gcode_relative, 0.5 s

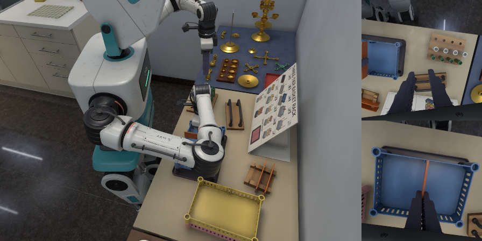R 343 -17 139, 0 0 -100, 27 96 0, 3. L 369 220 330, 0 -1 -100, 0 100 -1, 29. Base. Camera 316 -692 969, -6 68 -73, 100 3 -5

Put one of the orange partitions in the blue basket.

T1 G91 G1 X0.8 Y-0.6 Z-23.8 A0.0 B0.0 C0.0 S0.3
